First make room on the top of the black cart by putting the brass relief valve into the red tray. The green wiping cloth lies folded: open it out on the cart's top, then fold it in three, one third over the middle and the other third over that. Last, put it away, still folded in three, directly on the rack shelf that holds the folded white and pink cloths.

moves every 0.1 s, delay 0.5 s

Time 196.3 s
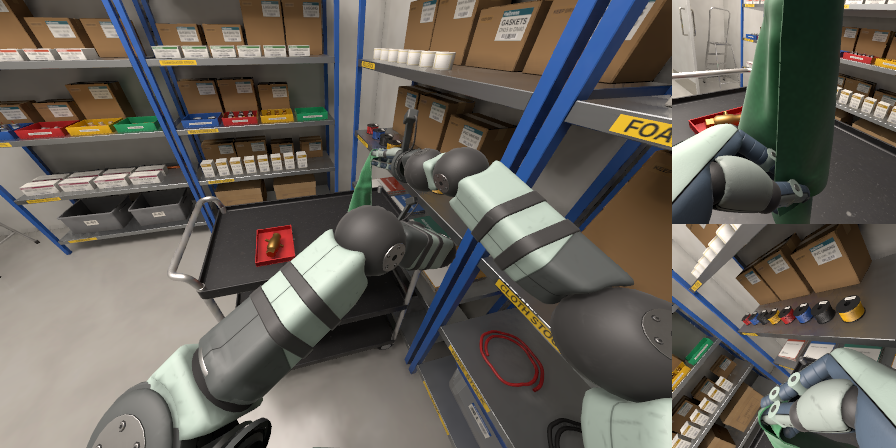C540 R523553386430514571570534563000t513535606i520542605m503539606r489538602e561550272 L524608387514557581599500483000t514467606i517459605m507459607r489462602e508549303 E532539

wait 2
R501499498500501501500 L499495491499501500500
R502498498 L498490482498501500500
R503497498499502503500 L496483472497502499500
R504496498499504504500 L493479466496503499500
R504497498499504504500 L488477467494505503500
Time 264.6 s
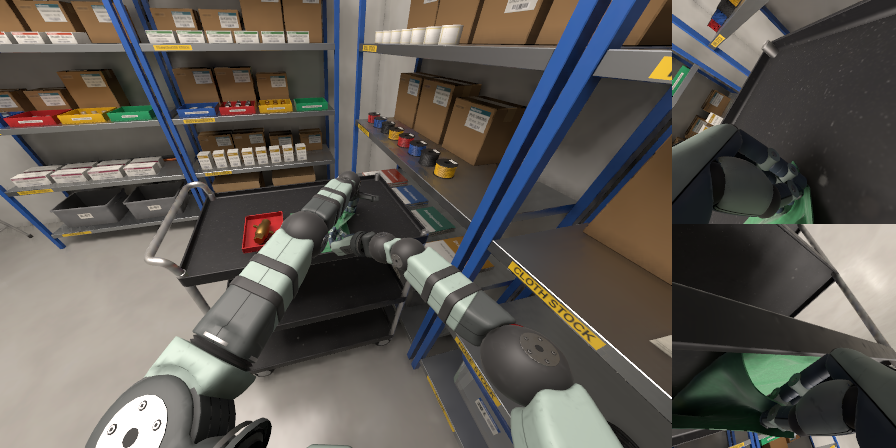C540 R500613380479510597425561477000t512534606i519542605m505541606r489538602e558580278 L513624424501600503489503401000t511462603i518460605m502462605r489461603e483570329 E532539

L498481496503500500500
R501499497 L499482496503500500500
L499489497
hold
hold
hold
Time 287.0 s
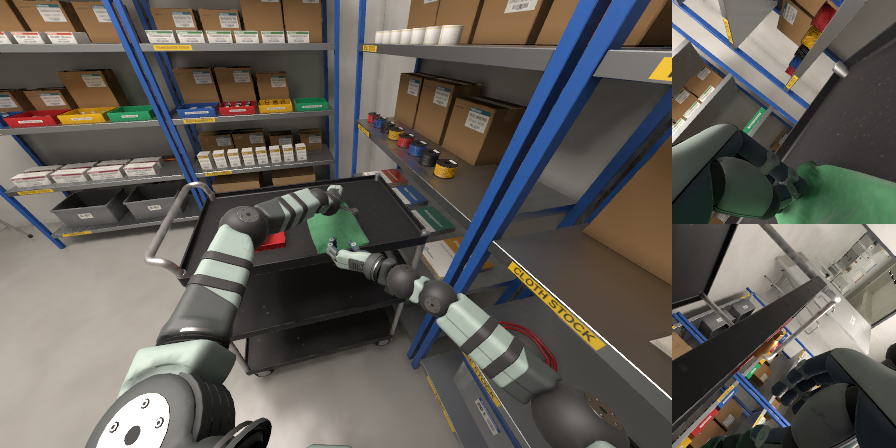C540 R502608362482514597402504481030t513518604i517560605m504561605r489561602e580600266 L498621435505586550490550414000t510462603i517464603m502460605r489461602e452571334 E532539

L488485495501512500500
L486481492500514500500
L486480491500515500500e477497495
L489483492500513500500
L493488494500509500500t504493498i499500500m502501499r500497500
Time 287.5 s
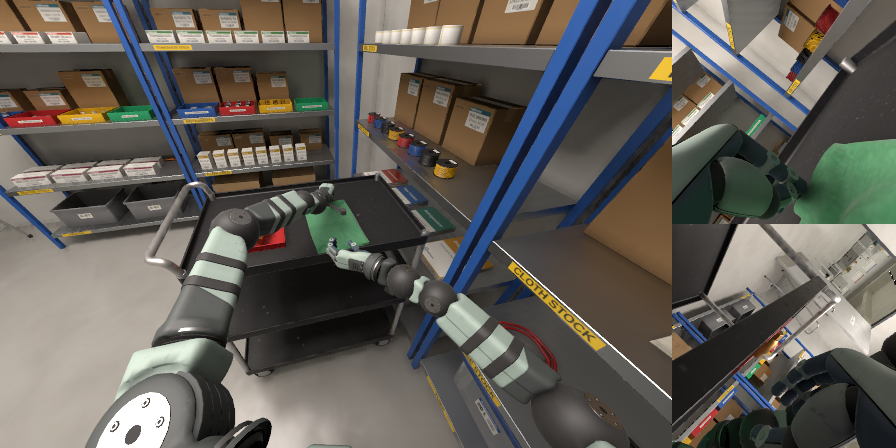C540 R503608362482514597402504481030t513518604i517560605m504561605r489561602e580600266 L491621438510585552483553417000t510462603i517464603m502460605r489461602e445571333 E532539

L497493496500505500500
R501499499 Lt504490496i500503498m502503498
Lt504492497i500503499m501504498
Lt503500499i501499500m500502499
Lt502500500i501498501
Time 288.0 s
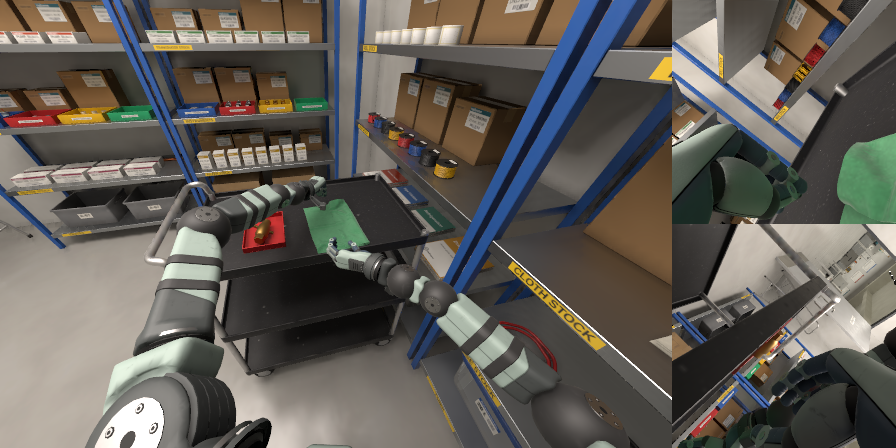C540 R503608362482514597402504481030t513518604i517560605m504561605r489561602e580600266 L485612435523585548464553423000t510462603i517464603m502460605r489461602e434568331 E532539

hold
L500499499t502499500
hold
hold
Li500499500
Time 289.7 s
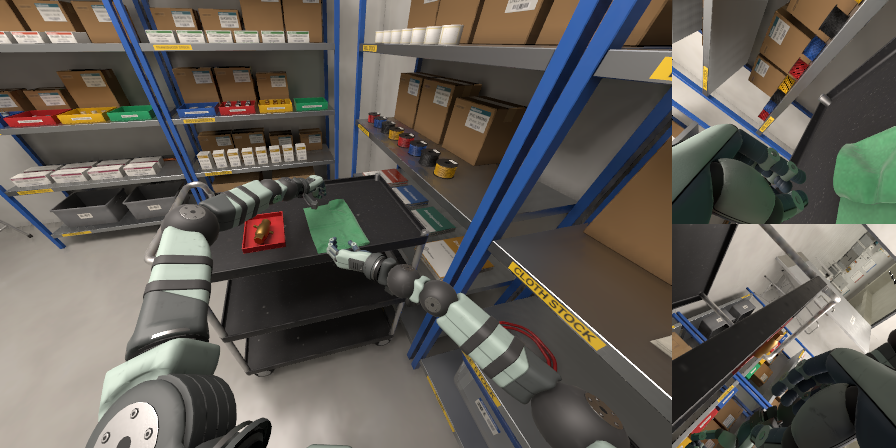C540 R503608362482514597402504481030t513518604i517560605m504561605r489561602e580600266 L484611428524589540451546426017t511476604i520448608m503446606r489448602e429565328 E532539

L500498465492516508500
L500502464492516508500t501499501i499501500m500501500
L501508461493515509500
L501512460495515510500t501499500e497496497
L501513461496514510500
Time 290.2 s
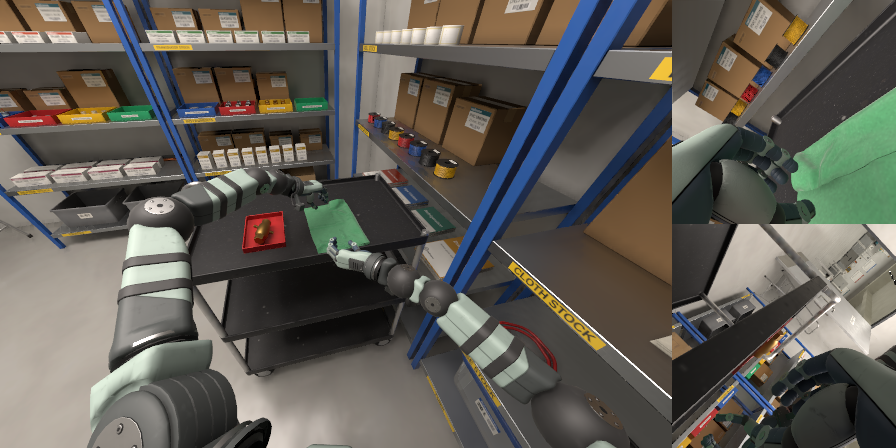C540 R503608362482514597402504481030t513518604i517560605m504561605r489561602e580600266 L483610410521596520426529439026t512480604i518441605m503441605r489442602e423558324 E532539

L501512468496512508500
L501509476497509505500
L501505485498505503500
hold
hold
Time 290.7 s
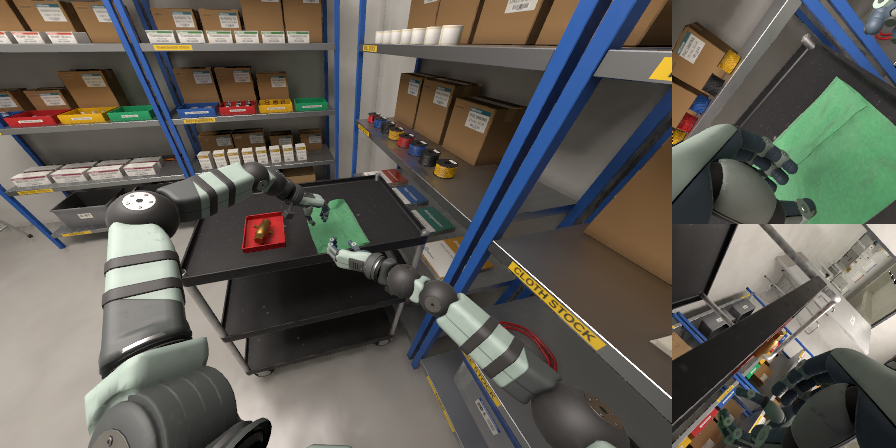C540 R503608362482514597402504481030t513518604i517560605m504561605r489561602e580600266 L483614390508600505409509461024t513479604i517442605m503442605r489442602e420555321 E532539

hold
L500506500
L500512501
L500514501
L500512500
L500507499
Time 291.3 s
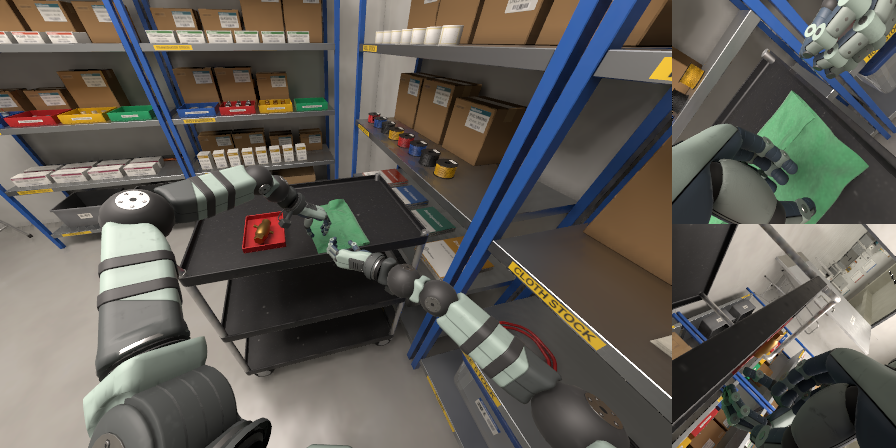C540 R503608362482514597402504481030t513518604i517560605m504561605r489561602e580600266 L483617383503600501405503468024t513479604i517442605m503442605r489442602e420554321 E532539

hold
hold
hold
L501499499
L501500499
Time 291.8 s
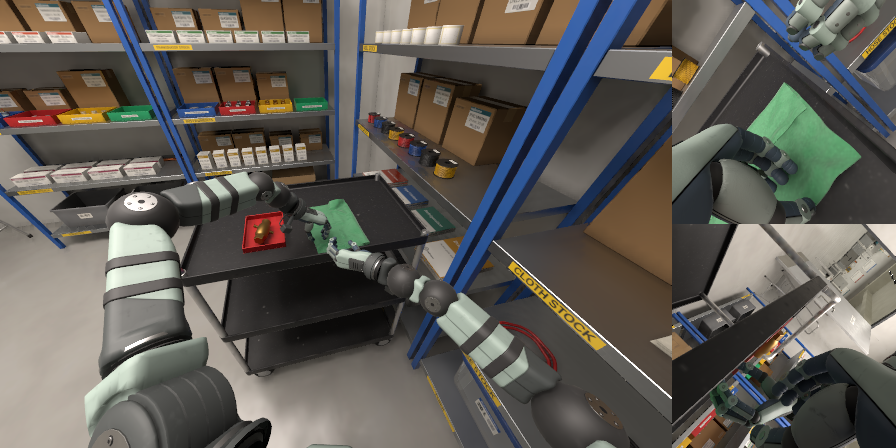C540 R503608362482514597402504481030t513518604i517560605m504561605r489561602e580600266 L483623384503600501405503468024t513479604i517442605m503442605r489442602e420556322 E532539

L500501499
L500501498
L500501498
L500501498
L500502499
hold
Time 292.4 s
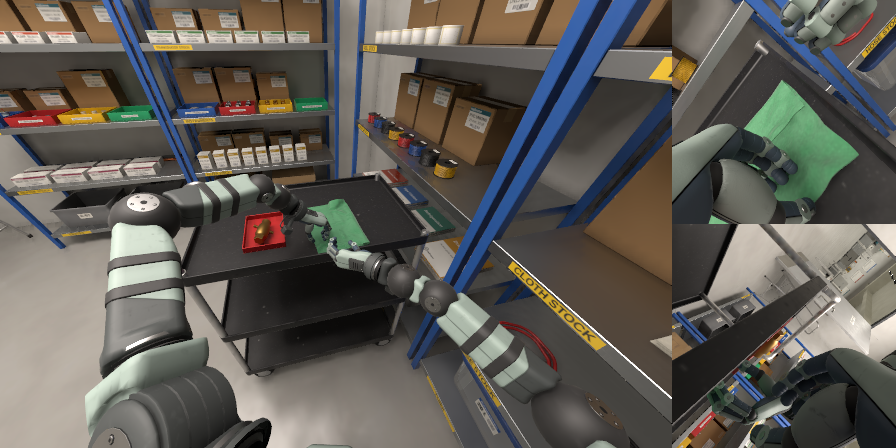C540 R503608362482514597402504481030t513518604i517560605m504561605r489561602e580600266 L483624384503600501405503468024t513479604i517442605m503442605r489442602e420556322 E532539

hold
Lt500500501
Lt500498501i500504500m500504500r500504500
L500501498t500496500i500506500m500505500r500505500
Lt500494500i500506500m500505500r500505500
Lt500494500i500506500m500505500r500505500
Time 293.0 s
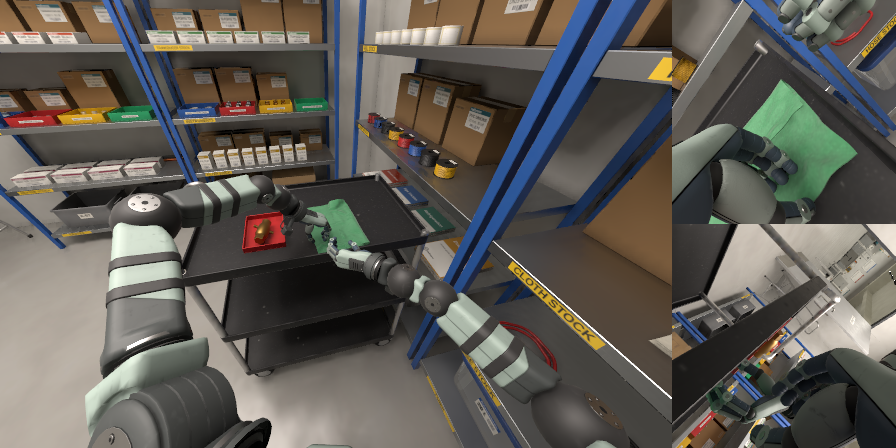C540 R503608362482514597402504481030t513518604i517560605m504561605r489561602e580600267 L483624384503600501405503468024t513479604i517442605m503442605r489442602e421556323 E532539

Lt500494500i500506500m500505500r500505500
Lt500494500i500506500m500505500r500506500
Lt500494500i500507500m500505500r500506500
Lt500494500i500507500m500505500r500506500
Lt500494499i500507498m500506499r500506500
Lt500493499i500506498m500506499r500506500
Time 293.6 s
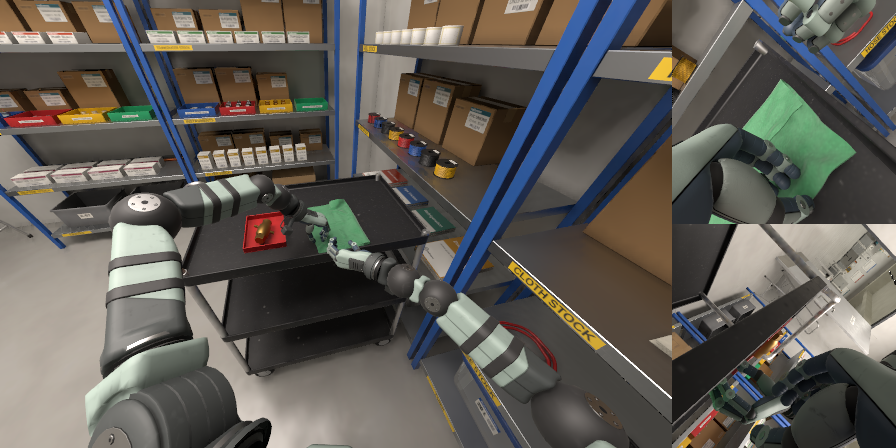C540 R503608363482514597402504481030t513518604i517560605m504561605r489561602e580600267 L484624384503600501405503468013t513475605i517450606m503449605r489448602e421556323 E532539

Lt500493500m500505500r501506500
Lt500492499i500501499m500504500
Lt500491498m500501500
Lt501487496i499507498m501503499
L500501499t502480493i498512496m501505498
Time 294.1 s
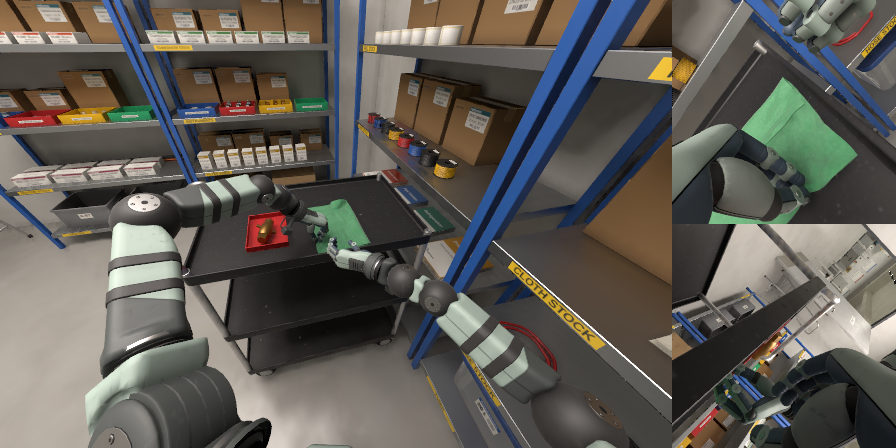C540 R503608362482514597402504481030t513518604i517560605m504561605r489561602e580600267 L484624384503600501405503468000t513469605i518457606m503457605r489457603e421556323 E532539

L500501499t503476490i498516494m501507497
hold
hold
hold
hold
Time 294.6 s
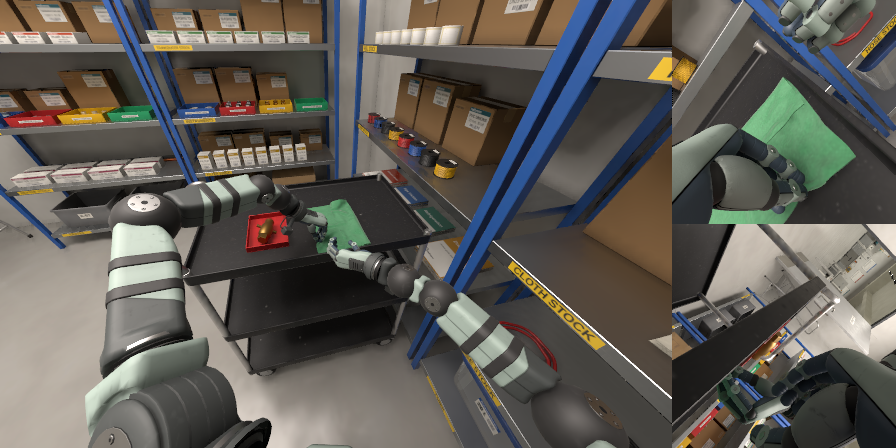C540 R503608362482514597402504481030t513518604i517560605m504561605r489561602e580600267 L484624384503600501405503468000t512464605i518456606m503461605r490462603e421556323 E532539

Le505495501
hold
Le507491501
Le509488500
L500499499499500502500m500505497
L501495499498500505500e517487503
L503491500497500509500
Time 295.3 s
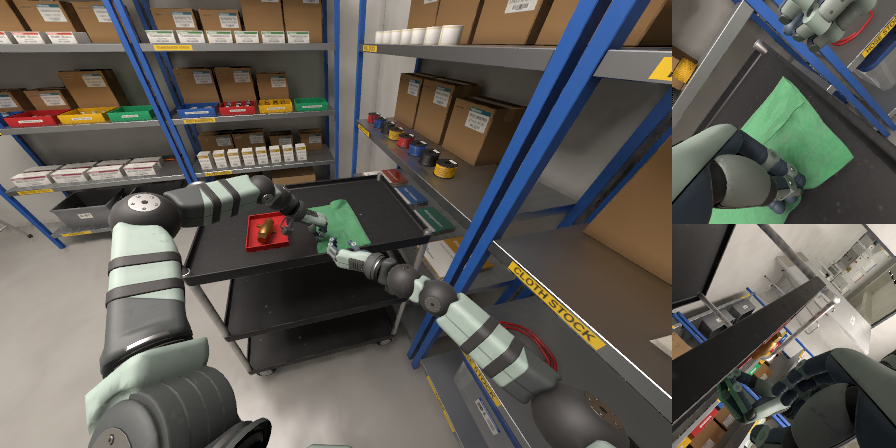C540 R503608362482514597402504481030t513518604i517560605m504561605r489561602e580600266 L484624384503600501405503468000t512460604i518458606m504463605r490462603e421555322 E532539

L505485501496500513500
L507483501495500516500t504480491
L508484501494500518500
L508487502494500519500t501502501i500501500m501496501r499496500
L509489502494500519500t502504501
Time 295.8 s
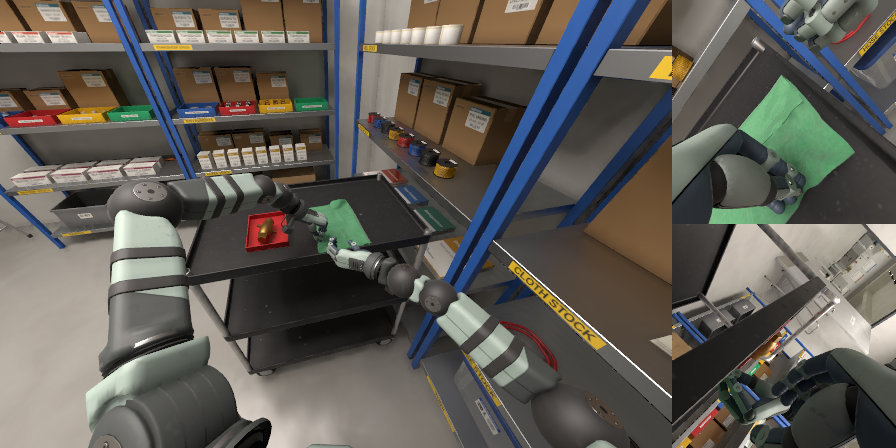C540 R503608362482514597402504481030t513518604i517560605m504561605r489561602e580600266 L484623384498600499405498468000t511460604i518458606m503463605r490462603e428547322 E532539

L509491502494500518500r500496500
L509492502494500518500
L509493502495500518500
L509493502495500517500t500502500i500502500m499497501
L507494501496500514500
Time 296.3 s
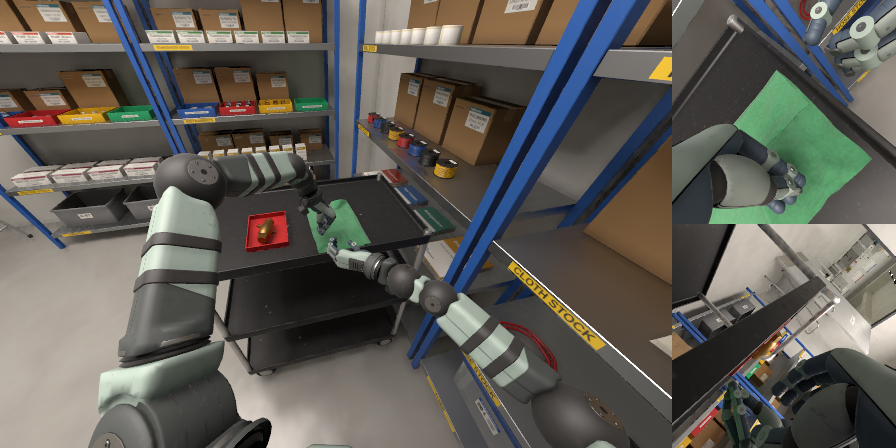C540 R503608362482514597402504481030t513518604i517560605m504561605r489561602e580600266 L486616386467594489411465471000t512461605i518456606m503462605r490461602e454540324 E532539

L506495500497500510500
L503496499498500506500t500500499
L501498498499500503500
Lt500499499
Lt500498499i499503499m500499500
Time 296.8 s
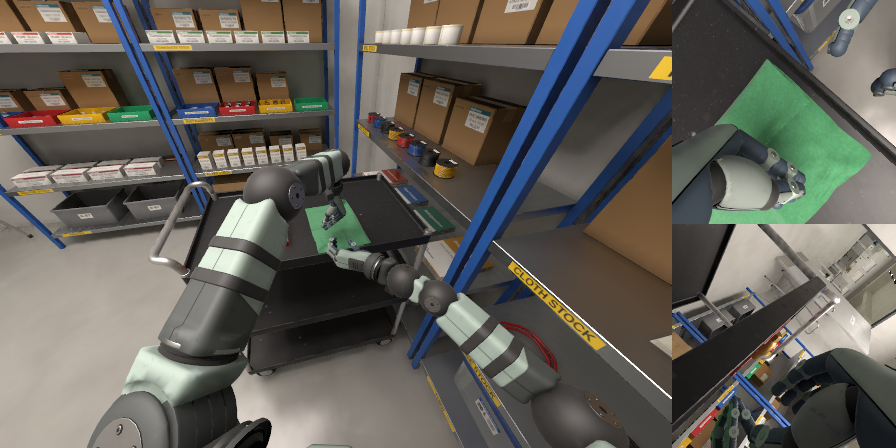C540 R502608362482514597402504481030t513518604i517560605m504561605r489561602e579600266 L489611387440577479427436476000t512462605i519456606m503461605r490458602e480550325 E532539

Lt500497499
hold
Lt500498499i500503499
L499500497
hold
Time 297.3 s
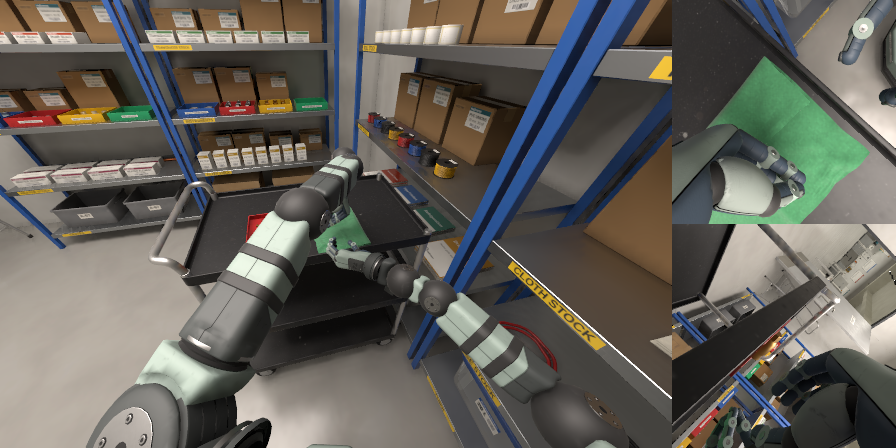C540 R502608362482514597402504481030t513518604i517560605m504561605r489561602e580600266 L491610388434572477432430478000t512462603i518456606m503459605r490458602e484555325 E532539

L499499497
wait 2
L499501497501500497500t500499499
L498502496502500493500t500503500i500499500m500496501r499497500
L496502496504500489500t500512501i500491501m499489501r499490500
L495502495505500487500t500518501i501484501m499485501r500486500
L495503495505501485500i500485500m500486500r501491499
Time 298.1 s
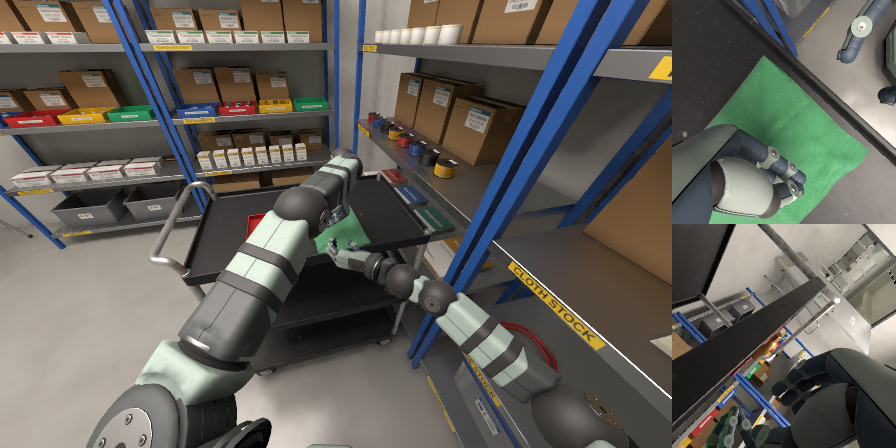C540 R502608362482514597402504481030t513518604i517560605m504561605r489561602e580600266 L490610388434572478432430477000t512462603i519457606m503459605r490458602e484554325 E532539

L496504495506501483500i499492499r501492500
L496505495506500483500t500503500m501496500r500496500
L496504495506500483500
L496504495505501483500e451507501
L496505495505501483500i500501500
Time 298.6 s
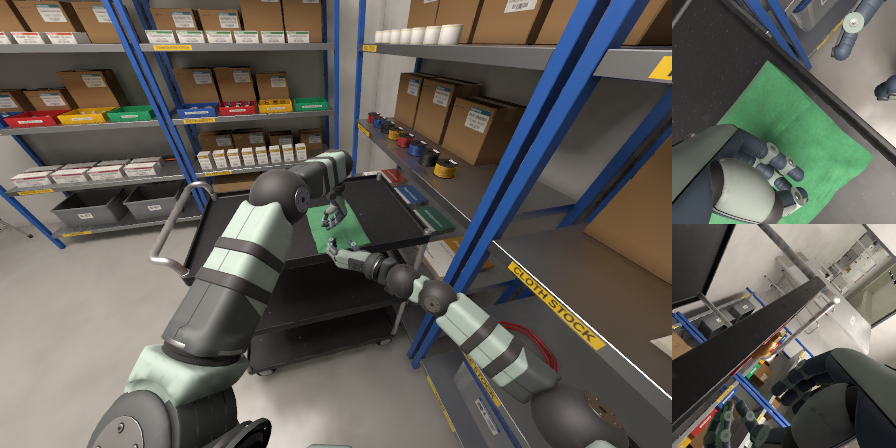C540 R502608362482514597402504481030t513518604i517560605m504561605r489561602e580600266 L489612387447583482421444474015t512475604i519446607m502448606r489447602e469543325 E532539

L495505495505500483500t501499501
L496505496505500484500
L497506496504501488500
L498508496503501492500
L500511497502500496500
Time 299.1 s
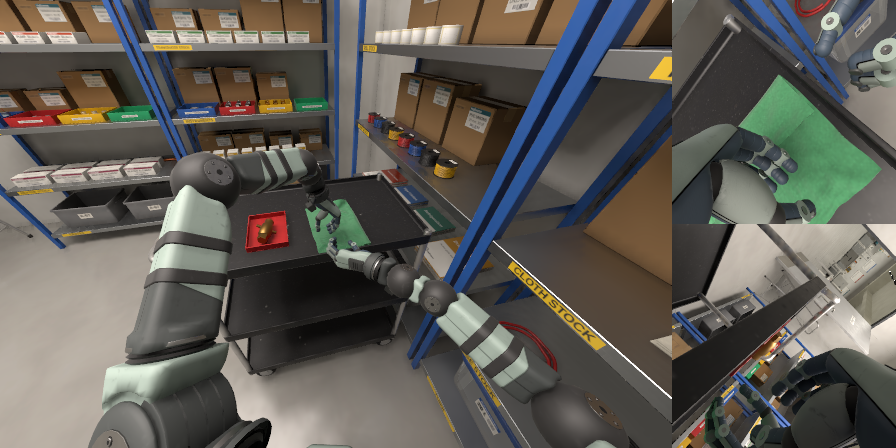C540 R503608362482514597402504481030t513518604i517560605m504561605r489561602e580600266 L488616385476597492408474471026t512480604i518441606m503442606r490442602e442542324 E532539

L500513498
L500509499
hold
hold
hold
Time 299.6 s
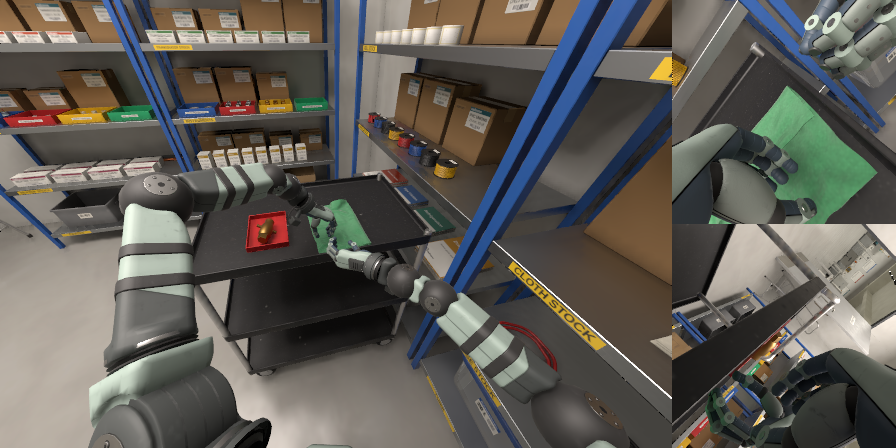C540 R503608362482514597402504481030t513518604i517560605m504561605r489561602e580600266 L487620384498600500404498470025t513479605i518442606m503442606r490442602e428549323 E532539

hold
hold
L501498499
hold
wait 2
L500500499
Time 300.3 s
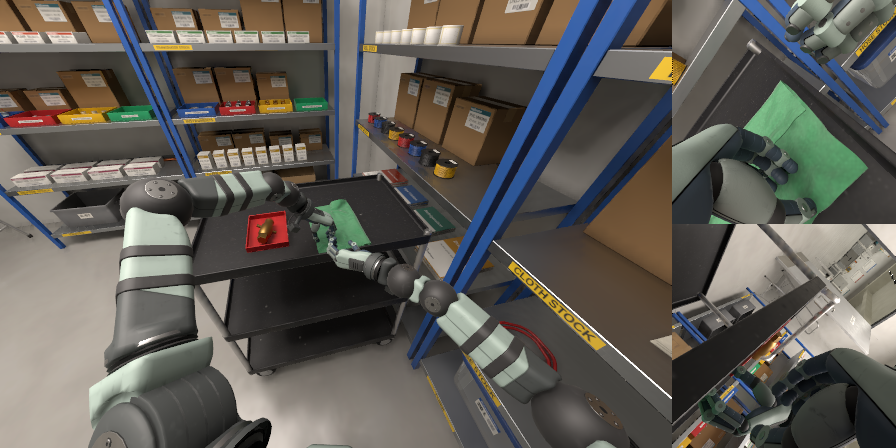C540 R503608362482514597402504481030t513518604i517560605m504561605r489561602e580600266 L487624384498600500405498470025t513479605i518442606m503442606r490442602e428550323 E532539

L500501499
L500502499
L500503498
L500503498
L500504498
Li499500500
Lt500500499
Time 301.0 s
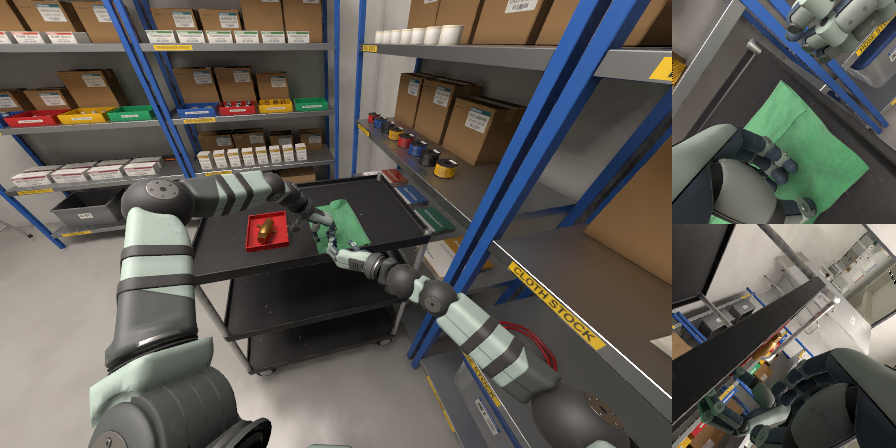C540 R503608362482514597402504481030t513518604i517560605m504561605r489561602e580600266 L488624384498600500405498470025t513479605i518442606m503442606r490442602e428550324 E532539

L499503498i500499500
Lm501500500
hold
L499503498
Lt500498500i500503500m500503500r500504500
Lt500496500i500504500m499505500r500505500
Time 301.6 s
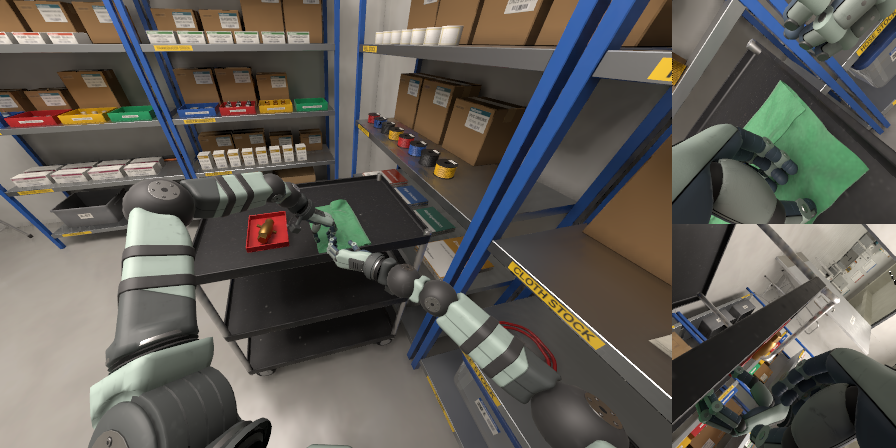C540 R503608363482514597402504481030t513518604i517560605m504561605r489561602e580600267 L488624385498600500405498470024t513479604i518443605m503442605r490442602e428550324 E532539

Li500504500r500505500
L499503498t500497500i500504500m500505500r500505500
L499504498t500497500i500504500m500505500r500505500
Lt500497500i500504500m500505500r500505500
L499503498t500497500i500504500m500504500r500505500
Lt500497500i500503500m500504500r500505500
Lt500496500i500503500m500504500r500505500
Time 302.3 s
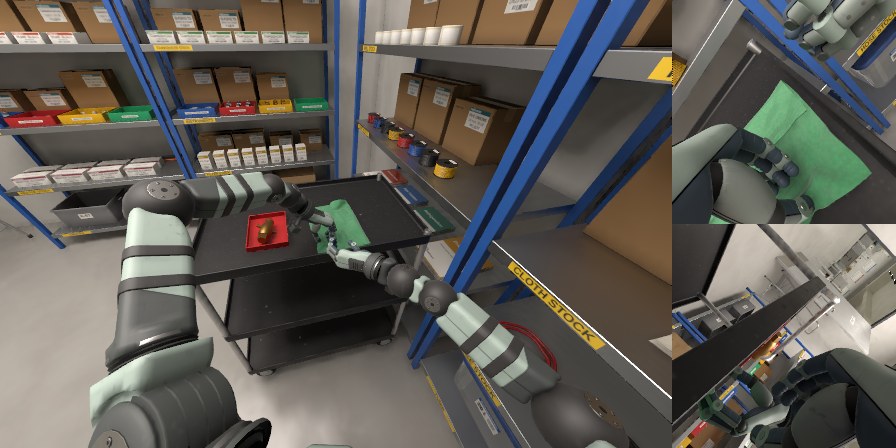C540 R503608362482514597402504481030t513518604i517560605m504561605r489561602e580600267 L488624385498600500405499470016t513476604i518447605m503447605r490447602e428550324 E532539

Li500503500m500504500r500505500
Lt500496500i500503500m500504500r500506500
Lt500496500i500503500m500504500
L499504498t500496500i500503500m500505500
Lt500495500i500504500
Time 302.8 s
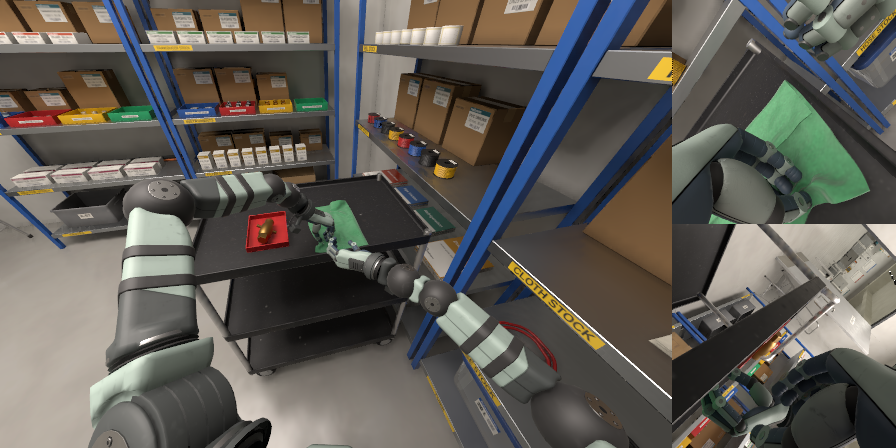C540 R503608363482514597402504481030t513518604i517560605m504561605r489561602e580600267 L488624385498600500405498470006t513473604i518453605m503454605r489455602e428550324 E532539

L499504498t500499500
Li500505499
L499503499t501490497m501504498
Lt502482494i499508497m501505497
Lt503476490i498511495m501507496
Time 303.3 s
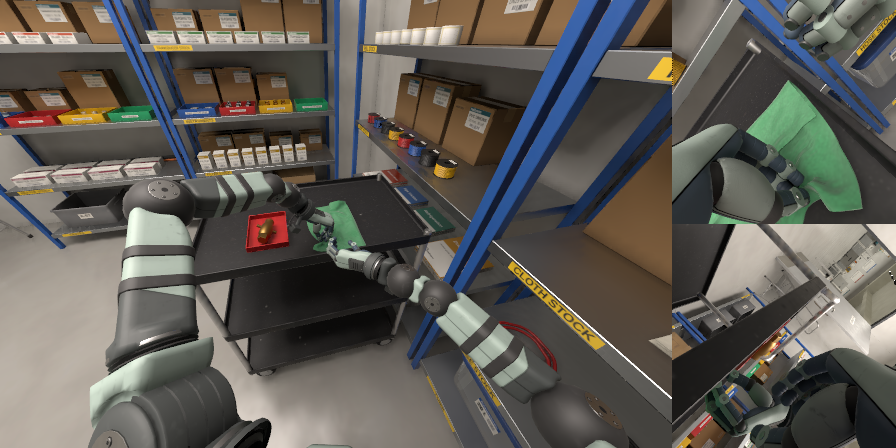C540 R503608363482514597402504481030t513518604i517560605m504561605r489561602e580600267 L488624385498600500405498470000t512470605i518457605m503459606r489461602e428550324 E532539

hold
hold
L499503498
hold
hold
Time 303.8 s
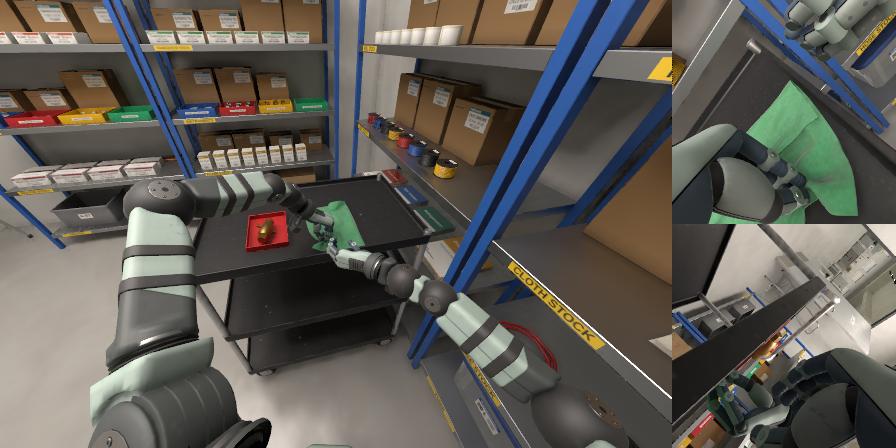C540 R503608363482514597402504481030t513518604i517560605m504561605r489561602e580600267 L488624385498600500405498470000t513469605i518458605m504460606r489461602e428550324 E532539

hold
Le506495500
Le510489499
Le513487499
Le513489500
Le514491500
Le515492500
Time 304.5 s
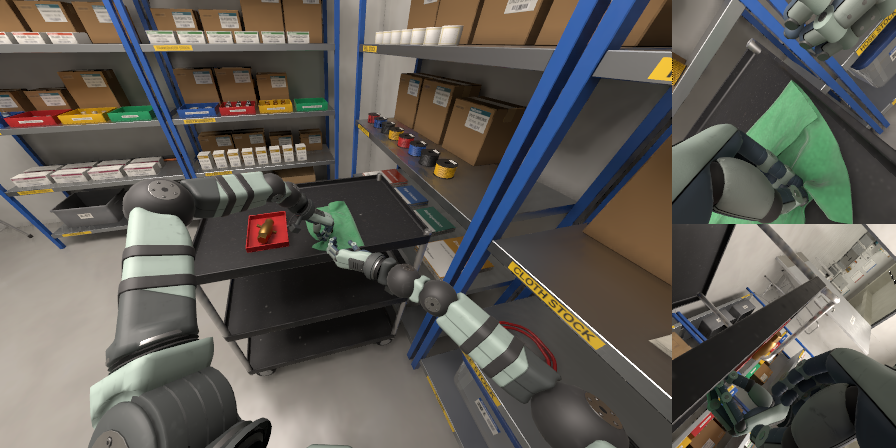C540 R503608363482514597402504481030t513518604i517560605m504561605r489561602e580600267 L488624385498600500405498470000t511469605i515458605m504460605r489461602e429549324 E532539

L500501498499500502500e518492501
L501497499497500505500e520492501
L502491501496500510500
L504485502495500514500
L505484501495500517500
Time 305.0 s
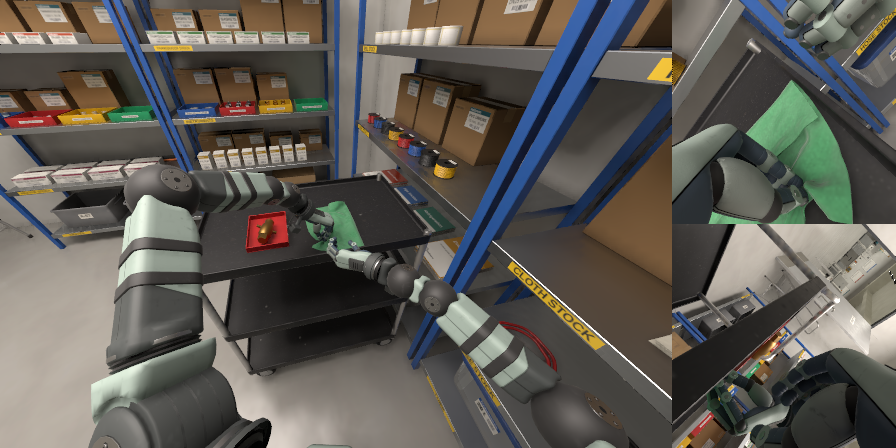C540 R503608363482514597402504481030t513518604i517560605m504561605r489561602e580600267 L488624385498600500405498470000t511469605i515458605m504460605r489461602e435542323 E532539

L506486501495500518500
L506489502495499519500
L506491503494499519500
L506492502494500519500
L506493502495500518500
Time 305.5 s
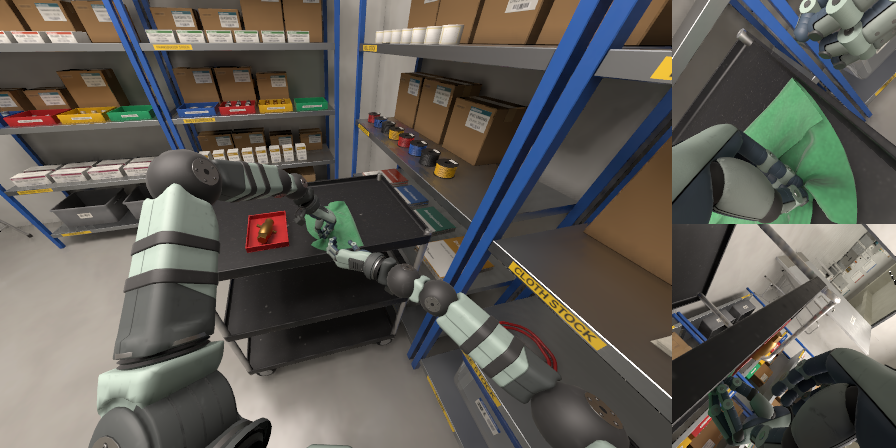C540 R503608362482514597402504481030t513518604i517560605m504561605r489561602e580600266 L488620385482598494406480471000t512469605i514457605m504460606r489461602e450537322 E532539

L506493501495500517500
L505493501495500516500
L504494500496500514500
L503496499497500510500
L502498498499501505500
